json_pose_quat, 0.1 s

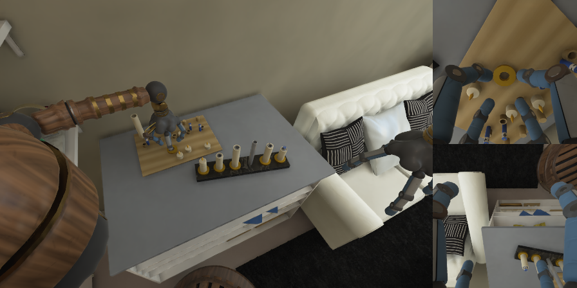R 583 -339 279, 2 -1 -100, 0 100 -1, 195, tips 0 -110 179, 109 0 179, 0 109 179, -109 0 179. L 600 476 80, 0 0 -100, -60 80 0, 63, tips 0 41 179, 41 0 179, 0 -41 179, -41 0 179. Base. Head 22 50. Camera 107 29 806, 59 24 -77, 37 -93 0
{"right": {"position": [0.583, -0.339, 0.279], "rotation": [0.008, 0.001, 1.000, -0.003], "gripper": 0.195, "thumb": [0.000, -0.110, 0.179], "index": [0.109, 0.000, 0.179], "middle": [0.000, 0.109, 0.179], "ring": [-0.109, 0.000, 0.179]}, "left": {"position": [0.600, 0.476, 0.080], "rotation": [0.001, 0.318, -0.948, -0.001], "gripper": 0.063, "thumb": [0.000, 0.041, 0.179], "index": [0.041, 0.000, 0.179], "middle": [0.000, -0.041, 0.179], "ring": [-0.041, 0.000, 0.179]}, "base": [0.000, 0.000, 0.000], "head": [0.384, 0.874]}

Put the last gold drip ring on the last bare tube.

{"right": {"position": [0.584, -0.339, 0.279]}, "left": {"position": [0.600, 0.475, 0.052]}}
